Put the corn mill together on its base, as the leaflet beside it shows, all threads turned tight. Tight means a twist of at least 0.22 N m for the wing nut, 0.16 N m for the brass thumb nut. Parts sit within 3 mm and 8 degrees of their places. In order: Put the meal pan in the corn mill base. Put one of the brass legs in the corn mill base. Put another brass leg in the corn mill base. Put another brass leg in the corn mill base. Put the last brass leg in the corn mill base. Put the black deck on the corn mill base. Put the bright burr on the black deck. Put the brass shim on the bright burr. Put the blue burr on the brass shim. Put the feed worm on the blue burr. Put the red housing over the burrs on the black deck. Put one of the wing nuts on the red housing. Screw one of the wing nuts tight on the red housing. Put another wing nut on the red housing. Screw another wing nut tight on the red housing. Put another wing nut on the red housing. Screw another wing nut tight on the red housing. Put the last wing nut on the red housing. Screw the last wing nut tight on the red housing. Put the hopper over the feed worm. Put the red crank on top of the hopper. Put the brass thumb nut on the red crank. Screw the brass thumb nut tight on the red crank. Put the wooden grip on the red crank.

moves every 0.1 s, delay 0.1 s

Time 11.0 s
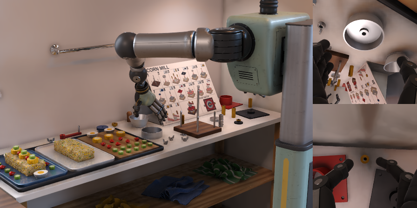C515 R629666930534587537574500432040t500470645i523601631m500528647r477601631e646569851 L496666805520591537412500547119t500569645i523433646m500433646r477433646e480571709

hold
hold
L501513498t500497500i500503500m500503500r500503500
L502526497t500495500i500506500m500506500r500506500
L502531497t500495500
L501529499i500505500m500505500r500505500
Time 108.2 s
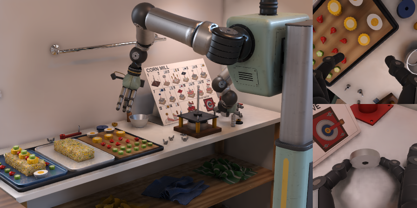C515 R591681885505551586600500495047t500468645i523584643m500532646r477579645e628586848 L470651798475597502509500600073t500546645i523398629m500455646r477397629e495546730

Rt500512498i500504498m500482496r500499500
Rt500504499i500501499m500494499
Rt500499500i500499500m500501500r500501500
Ri500499501r500501500
R500499498t500499500
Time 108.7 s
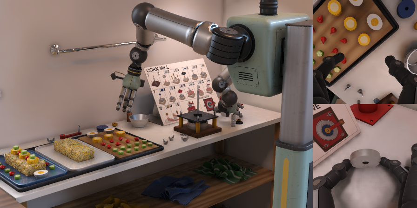C515 R591681885505551586600500495049t500467645i523584643m500534647r477578645e628586848 L470652798475597502509500600073t500546645i523398629m500455646r477397629e495546730

Rt500499500m500500499
Rt500496500i500502499m500502500r500504498
Rt500492500i500508495m500506500r500510494
Rt500491500i500512491m500509500r500514492
Ri500509494r500513491
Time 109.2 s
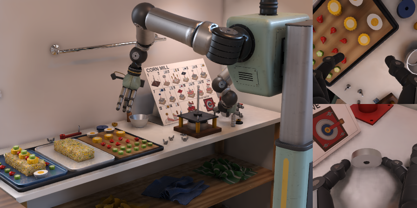C515 R591681885505551586600500495057t500463645i523587641m500538647r477583643e628587848 L470652798475597502509500600073t500546645i523398629m500455646r477397629e495546730

Ri500511491m500502500r500513491
Rr500510492
hold
Ri500504497m500499500
R500499499499500500500r500504497
